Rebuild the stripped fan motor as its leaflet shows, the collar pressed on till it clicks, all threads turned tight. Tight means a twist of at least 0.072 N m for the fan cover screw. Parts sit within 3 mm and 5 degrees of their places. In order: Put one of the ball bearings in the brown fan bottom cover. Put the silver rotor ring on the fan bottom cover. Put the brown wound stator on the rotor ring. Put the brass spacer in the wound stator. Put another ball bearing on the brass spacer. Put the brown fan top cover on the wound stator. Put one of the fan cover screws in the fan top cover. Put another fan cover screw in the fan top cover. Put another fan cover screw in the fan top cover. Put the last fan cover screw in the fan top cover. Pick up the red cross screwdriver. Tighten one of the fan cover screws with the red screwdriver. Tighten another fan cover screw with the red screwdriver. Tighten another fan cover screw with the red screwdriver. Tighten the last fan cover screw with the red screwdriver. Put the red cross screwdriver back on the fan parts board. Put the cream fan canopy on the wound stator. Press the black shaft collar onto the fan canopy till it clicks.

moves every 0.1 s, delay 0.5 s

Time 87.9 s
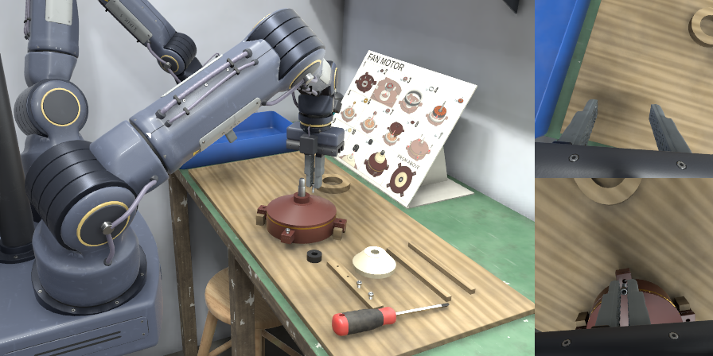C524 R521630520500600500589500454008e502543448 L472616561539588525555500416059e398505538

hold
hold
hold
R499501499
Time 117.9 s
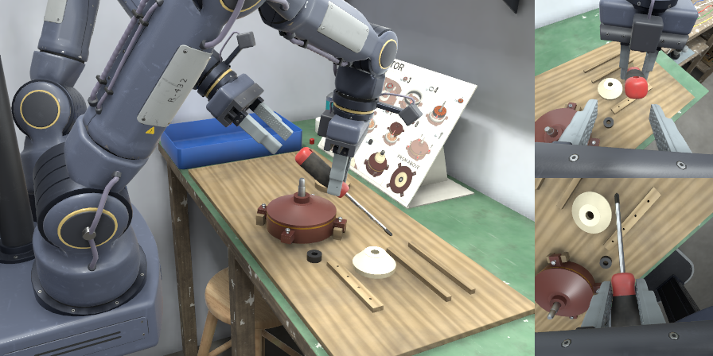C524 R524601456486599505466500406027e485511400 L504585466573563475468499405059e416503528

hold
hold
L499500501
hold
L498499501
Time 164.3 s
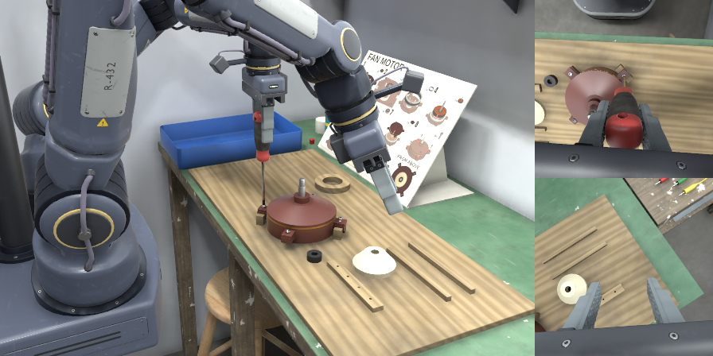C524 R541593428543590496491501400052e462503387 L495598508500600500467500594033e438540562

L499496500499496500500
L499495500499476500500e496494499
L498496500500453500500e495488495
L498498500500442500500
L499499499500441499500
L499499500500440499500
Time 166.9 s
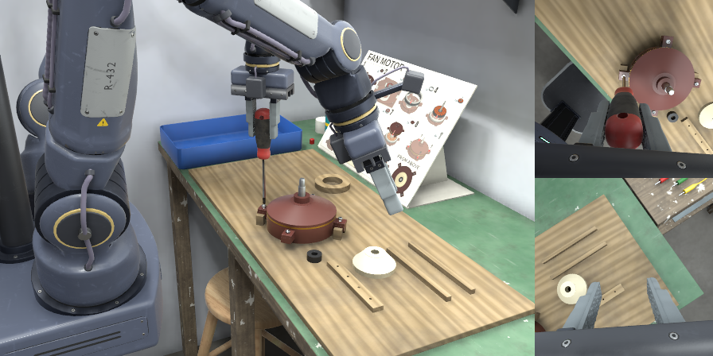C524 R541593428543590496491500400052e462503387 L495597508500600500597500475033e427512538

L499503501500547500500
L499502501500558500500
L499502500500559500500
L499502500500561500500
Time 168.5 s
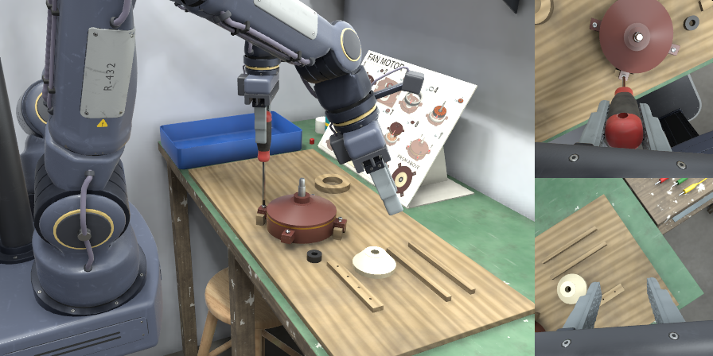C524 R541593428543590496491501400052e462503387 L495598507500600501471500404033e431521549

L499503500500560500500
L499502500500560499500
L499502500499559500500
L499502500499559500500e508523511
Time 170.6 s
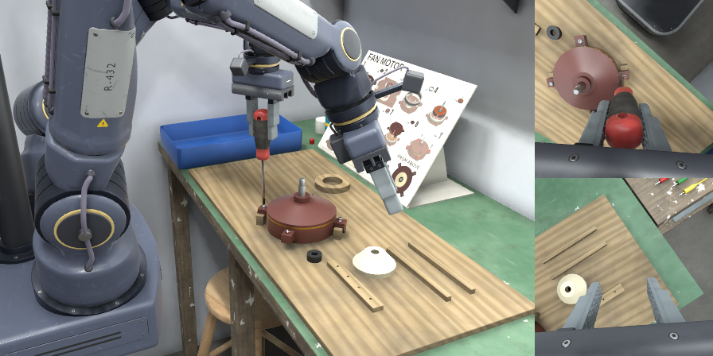C524 R541593428543590496491500400052e462503387 L495597508500600500410500544033e435533559

L499499500500440500500
L499499500500441499500e496489490
L499499500500440499500
L499499500500440500500
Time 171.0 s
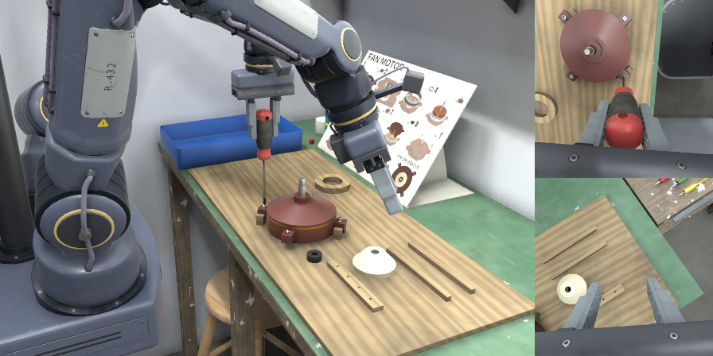C524 R541593428543590496491500400052e462503387 L495597508501600500410500457033e432526554

L499499500500442500500
L499499500500441500500
L499499499500441500500
L499499500500440500500
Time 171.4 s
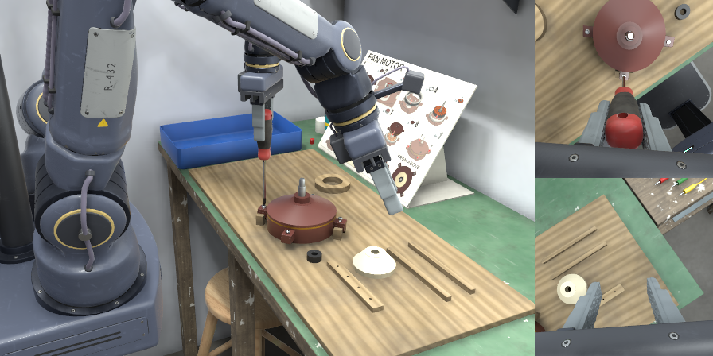C524 R541593428543590496491500400052e462503387 L495597508500600500476500403033e430520548

L499499500500440500500
L499499500500440500500
L499499500500441499500
L499500500500445499500
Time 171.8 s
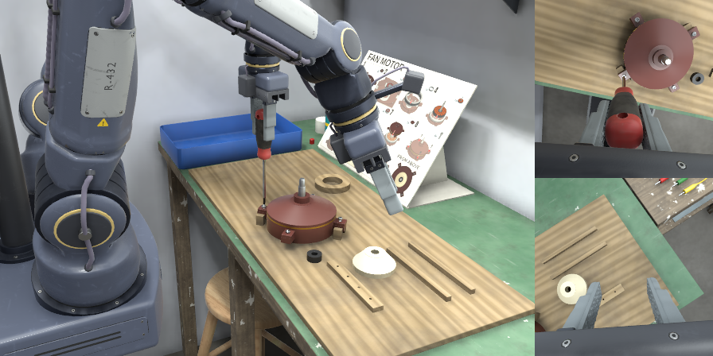C524 R541593428543590496491500400052e462503387 L495597508500600500561500421033e429515543

L498503500500466500500
L499505500500491500500
L499504500500523500500
L499503501500547500500
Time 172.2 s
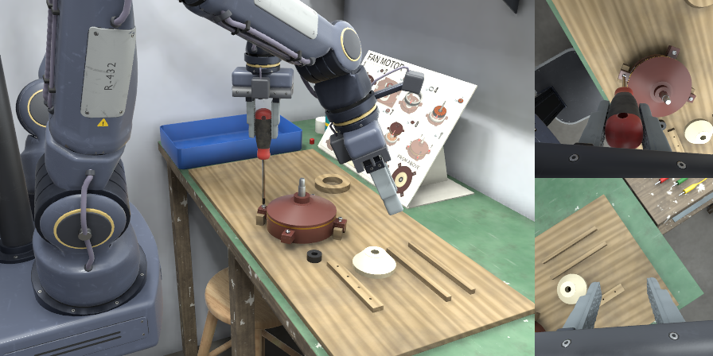C524 R541593428543590496491500400052e462503387 L495597508499600500600501498033e427511537

L499502501500558500500
L499503501500560500500
L499503500500560500500e505511516
L499503500500561500500
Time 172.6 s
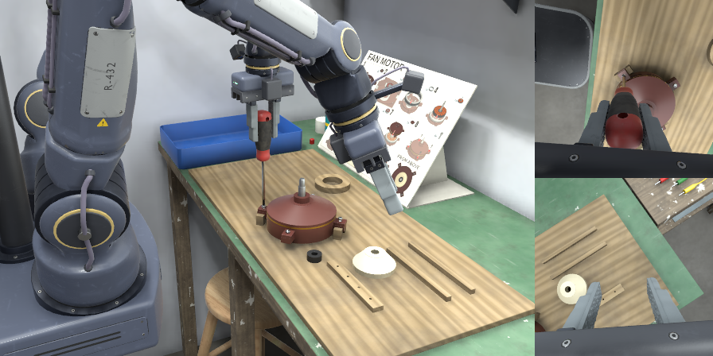C524 R541593428543590496491501400052e462503387 L495598507500600500588500547033e427509534

L499503501500561499500
L499503501500561499500
L499503501500560499500
L499503500500561499500
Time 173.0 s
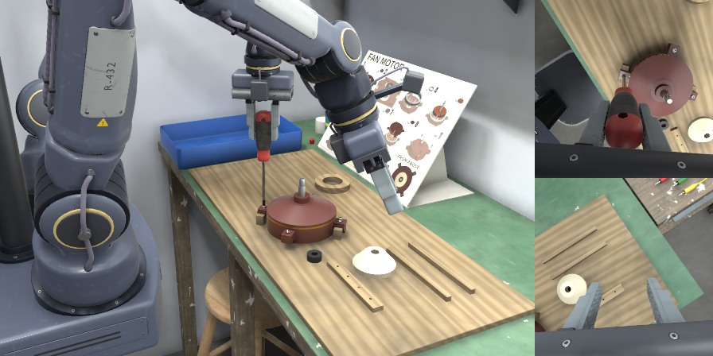C524 R541593428543590497491501400052e462503387 L495598508499600500596500472033e428512539

L499503500500560499500
L500503500500561499500
L500503501500560500500e506518516
L500503500500561500500
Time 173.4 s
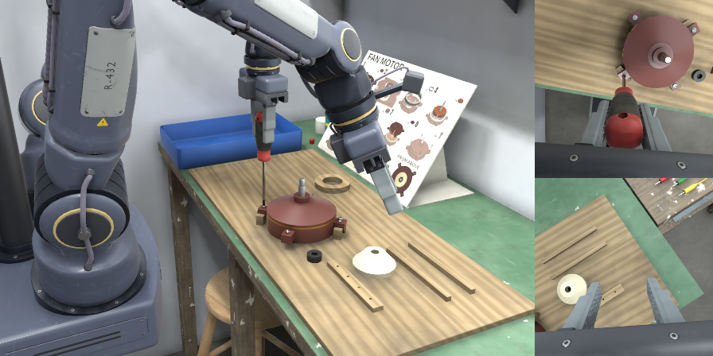C524 R541593428543590497491501400052e462502387 L495598508500600500539500408033e430517545

L499503501499560499500
L499503501499561499500
L499503500500561500500
L500503499500561500500
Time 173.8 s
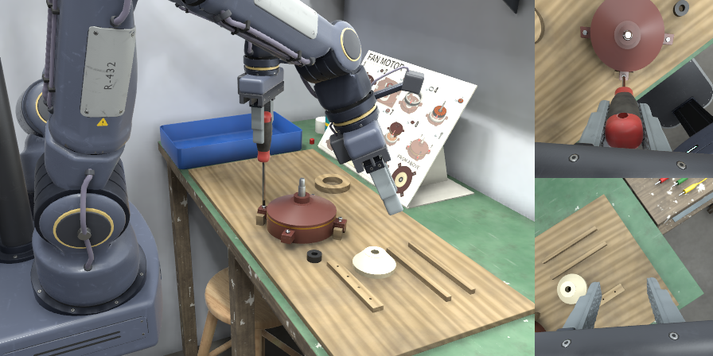C524 R541593428543590497491501400052e462502387 L495598507500600501452500412033e431521550

L500503500499561500500e508523513
L499503500499560500500
L499503500499560500500
L499503500499556500500
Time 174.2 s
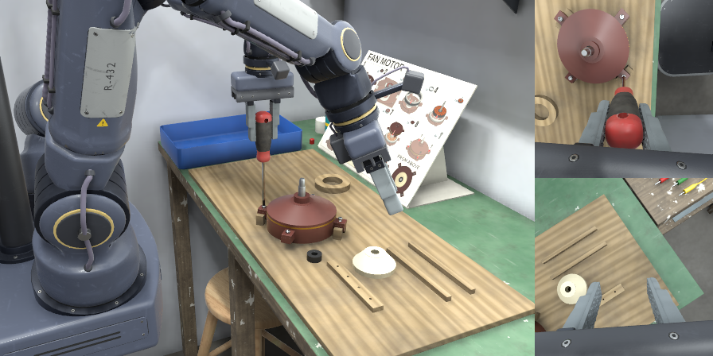C524 R541593428543590496491501400052e462503387 L495598508500600500402500482033e434528555

L499503500499537500500
hold
hold
L499502500500501500500
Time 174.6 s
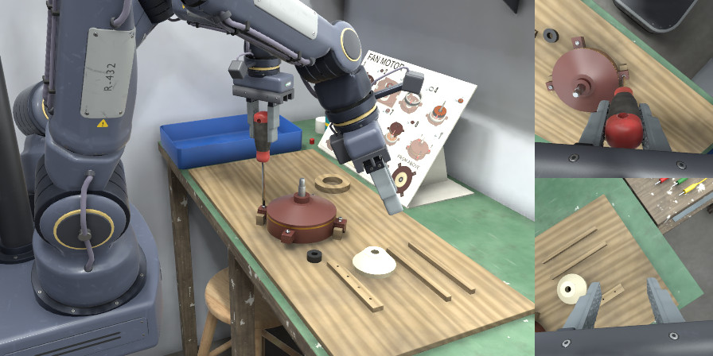C524 R541593428543590496491500400052e462503387 L495598508500600500425500566033e437536560

hold
hold
L498499500
L498496500500496500500
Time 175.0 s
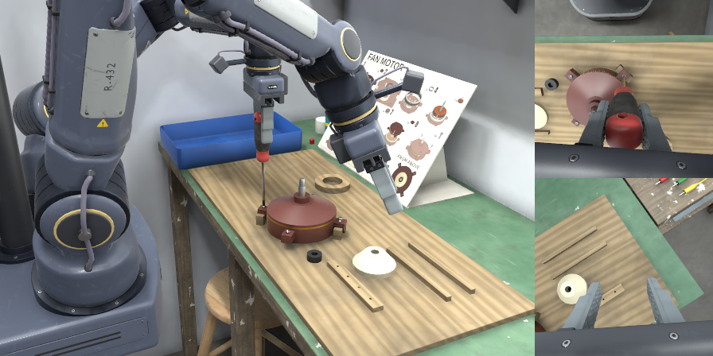C524 R541593428543590496491501400052e462503387 L495598508500600500469500595033e438541562

L499495500500475500500
L499496499500453500500e495487495
L499498500500443499500e494485494
L499499500499441499500
L499499500499440500500
L499499500500440500500
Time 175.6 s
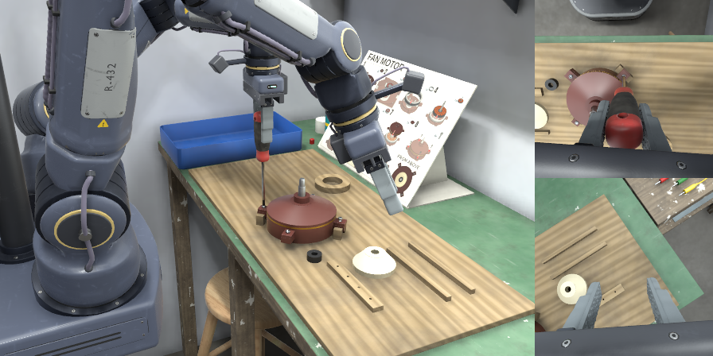C524 R541593428543590496491500400052e462503387 L495598508500600500467500595033e438540562

L499499500500440500500
L499499499500441499500
L499499500500440499500
L499499500500440500500
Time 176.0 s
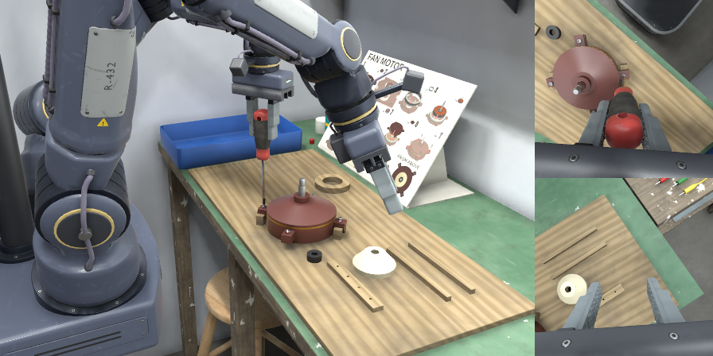C524 R541593428543590496491500400052e462503387 L495597508500600500410500544033e435534559

L499499500500442500500e496489490
L499499500500442499500
L499499500500441499500
L499499500500440500500
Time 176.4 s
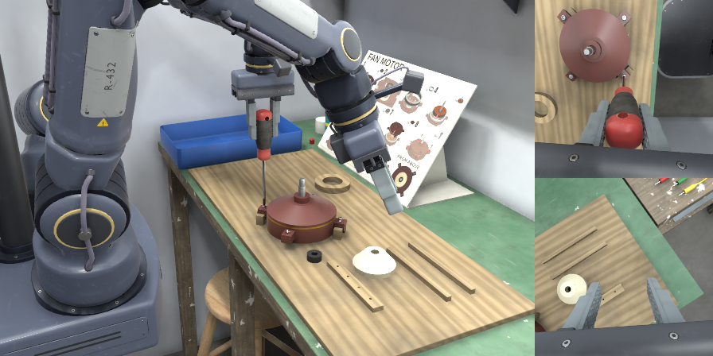C524 R541593428543590496491500400052e462503387 L495597508500600500409500458033e432526554

L499499500499440500500
L499499500500441500500
L499499500500441500500
L499499500500440500500
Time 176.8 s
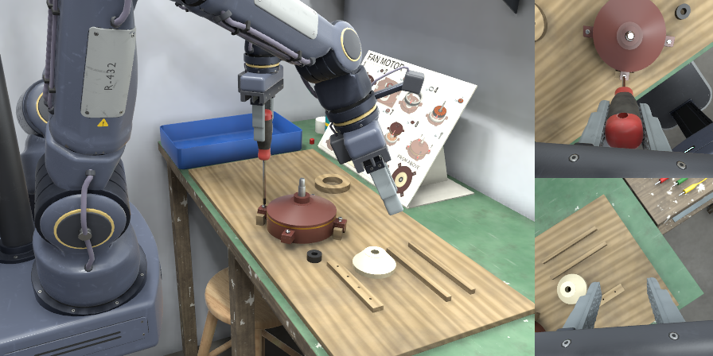C524 R541593428543590496491500400052e462503387 L495597508500600500476500403033e430520548

L499499499500440500500
L499499499500441500500
L499499500500440500500
L498500500500445500500
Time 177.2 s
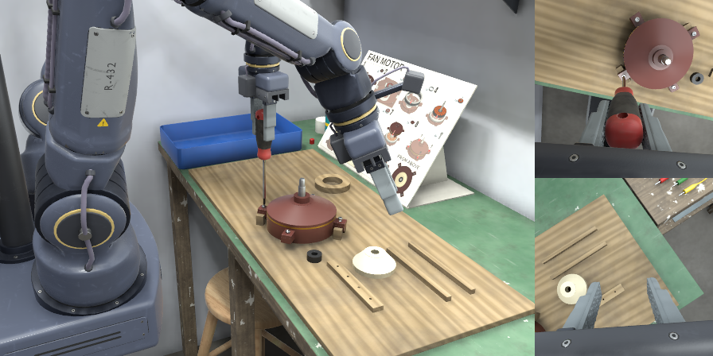C524 R541593428543590496491500400052e462503387 L495597508500600500561500421033e429515543

L498503500500465500500
L499505500500491500500
L499504500500523500500
L499503500500547500500e504509513
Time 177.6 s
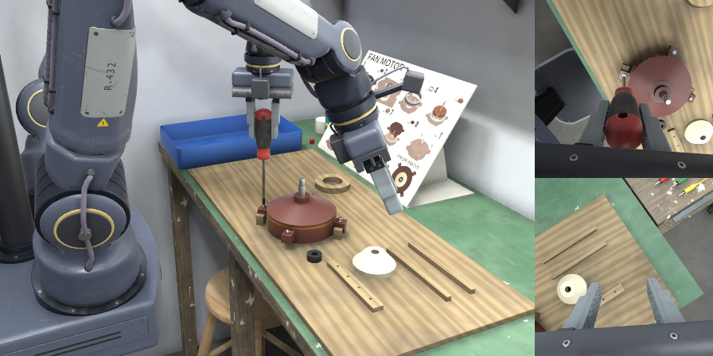C524 R541593428543590496491500400052e462503387 L495597508500600500600500498033e427511537

L499503501500559500500
L499503501500560500500
L499502501500560500500
L499502501500561500500
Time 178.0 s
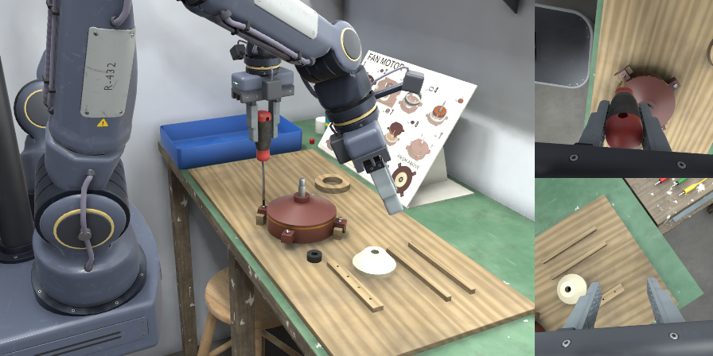C524 R541593428543590496491501400052e462503387 L495598508500600500588500548033e427509534

L499503501500562499500
L499503501500560499500
L499503500500560499500
L499503500500561499500
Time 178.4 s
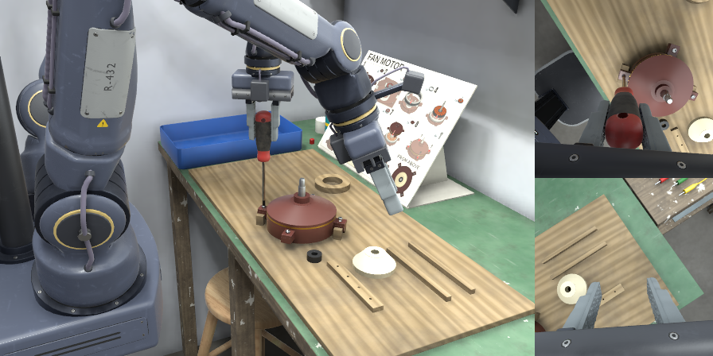C524 R541593428543590496491501400052e462503387 L495598507500600500596500472033e428513539

L499503500500561499500e506515516
L500503500500560500500
L500503501500561500500
L499503501499561499500
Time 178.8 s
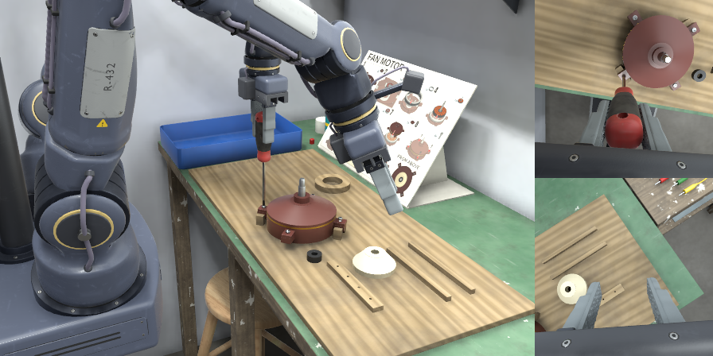C524 R541593428543590497491501400052e462503387 L495598508500600500539500408033e429517544

L499503501499560499500
L500503500500560500500
L500503500500561500500
L499503500499560500500e507521514
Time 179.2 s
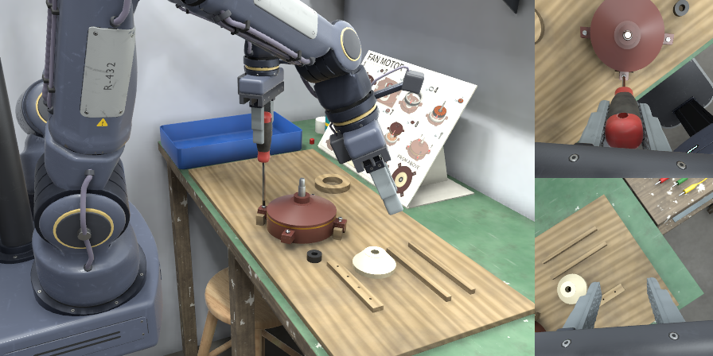C524 R541593428543590497491501400052e462503387 L495598507500600501452500412033e432522550

L499503500499560499500
L499502500499561500500
L499502500500561500500
L499503500500557500500e508522509
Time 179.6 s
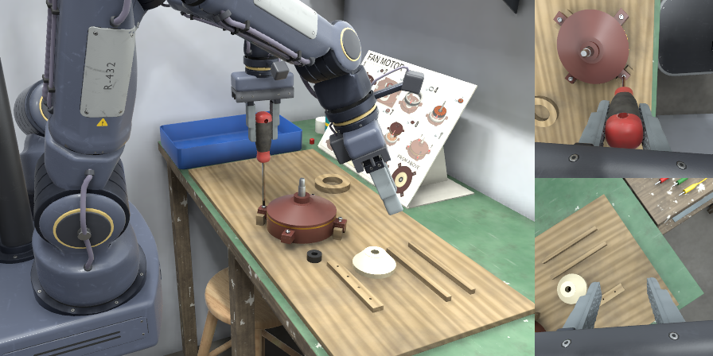C524 R541593428543590496491501400052e462503387 L495598508500600501401500483033e434528555

L499502500499536500500
hold
hold
L499502499500501500500
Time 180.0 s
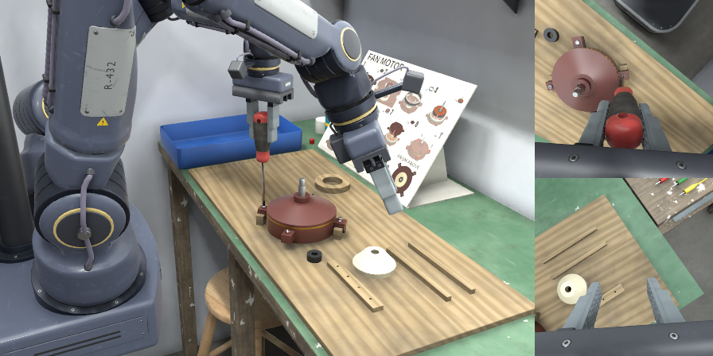C524 R541593428543590496491501400052e462502387 L495598508500600500425500566033e437536560

hold
L499502500
L499499500
L498495500499496500500
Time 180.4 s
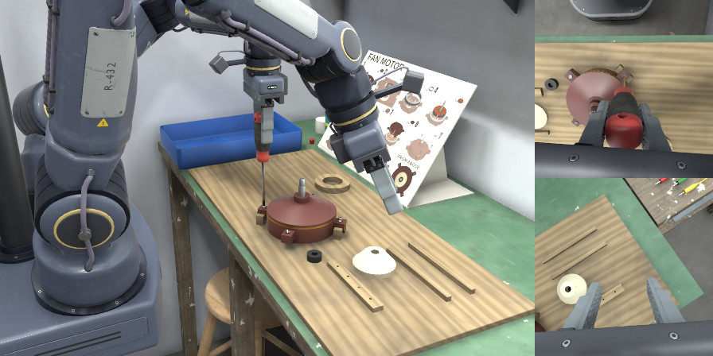C524 R541593428543590496491500400052e462503387 L495598508500600500469500595033e439541562

L499495500500475500500
L499497500500453500500
L499499500500443500500
L499499500500441499500
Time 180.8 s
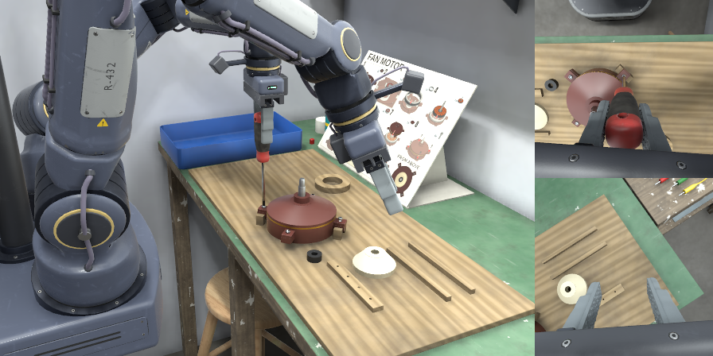C524 R541593428543590496491501400052e462503387 L495598508500600500470500595033e439541562

L499499499500441499500e493485492
L499499499499441499500
L499499500499440500500
L499498500500441500500
